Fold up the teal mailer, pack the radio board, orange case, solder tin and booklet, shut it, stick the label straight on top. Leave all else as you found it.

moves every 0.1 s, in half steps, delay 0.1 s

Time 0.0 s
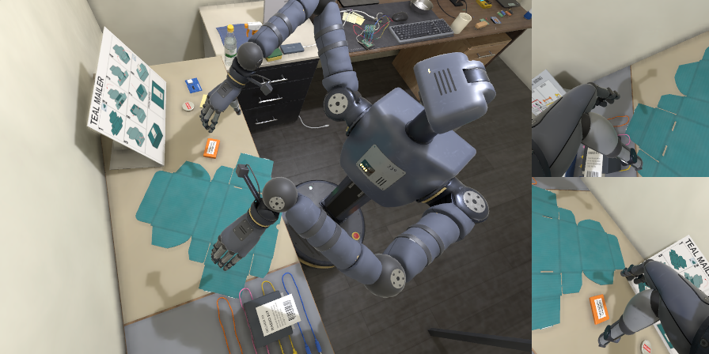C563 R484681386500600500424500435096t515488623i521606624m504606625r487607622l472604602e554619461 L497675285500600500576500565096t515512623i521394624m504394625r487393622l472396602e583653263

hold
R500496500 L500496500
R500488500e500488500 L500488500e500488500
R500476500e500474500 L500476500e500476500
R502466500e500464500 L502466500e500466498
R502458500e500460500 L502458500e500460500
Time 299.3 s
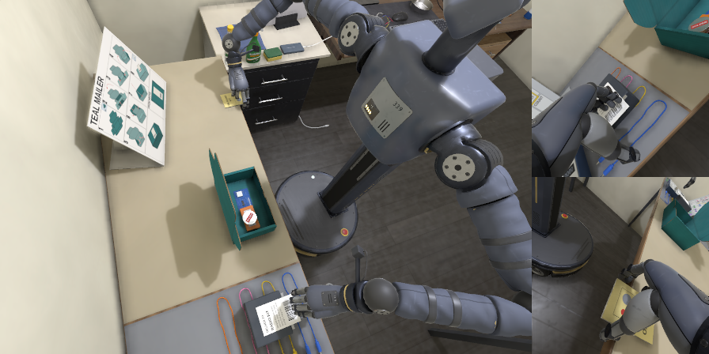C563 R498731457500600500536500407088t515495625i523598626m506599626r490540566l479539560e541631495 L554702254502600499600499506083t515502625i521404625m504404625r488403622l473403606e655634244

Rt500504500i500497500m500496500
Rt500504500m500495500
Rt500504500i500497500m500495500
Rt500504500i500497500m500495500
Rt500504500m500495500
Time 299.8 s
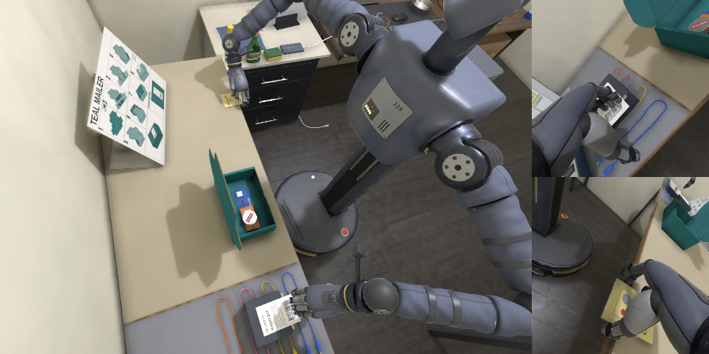C563 R498731457500600500536500407076t515501625i523593626m506592626r490540566l479539560e541631495 L554702254502600499600499506083t515502625i521404625m504404625r488403622l473403606e655634244

Ri500497500m500495500
Rt500499500m500500499
Ri500497500m500501500
Rt500499500
Ri500498500
Rt500499500i500497500
hold
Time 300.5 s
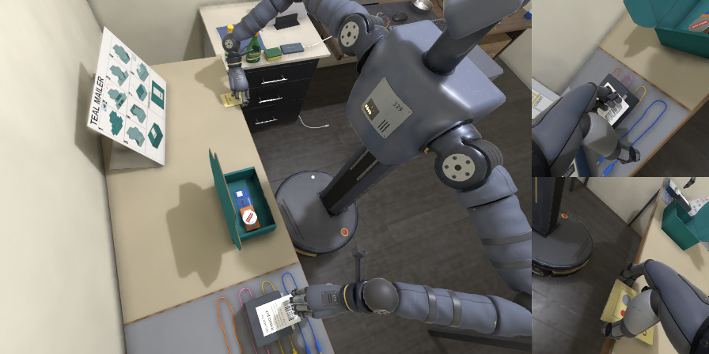C563 R498731457500600500536500407074t515501625i523589626m506591626r490540566l479539560e541631495 L554702254502600499600499506083t515502625i521404625m504404625r488403622l473403606e655634244

Rt500502500i500501500m500499500
Rt500509501i500499500m500496500r500501499l500500499
Rt501515500i500497500m500494499r500500497l501500497
Rt501514500i500494500m500493499
Rt501513500i500492500m500493499r500500497
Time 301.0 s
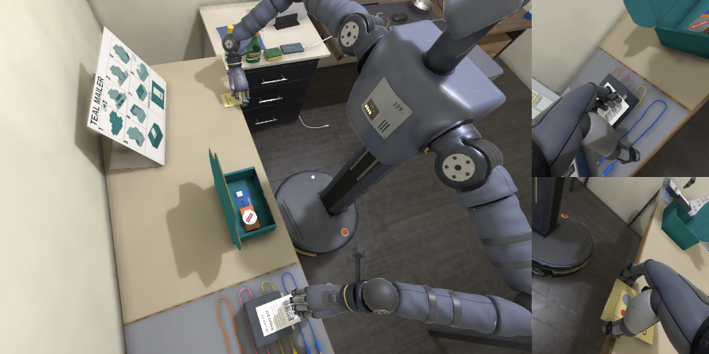C563 R497731457500600500536500407070t515504625i524589626m506589625r490540564l479539558e541631495 L554702254502600499600499506083t515502625i521404625m504404625r488403622l473403606e655634244

Rt500513500i499491500m500492499r500500497l501500497
hold
Rr500500497
Rr499500497l500500498
hold
R500484498
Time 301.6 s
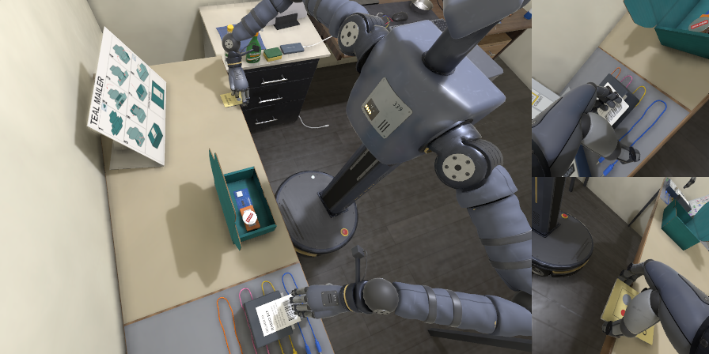C563 R498731457500600500536500407069t515504625i523588626m506589625r491540559l480539554e541631495 L554702254502600499600499506083t515502625i521404625m504404625r488403622l473403606e655634244

R501464494500502500500r500501498l500501498
R502456476500510500500
R505458454500516500500
R507464430500526500500
R509468406500536500500r500502499l500501499
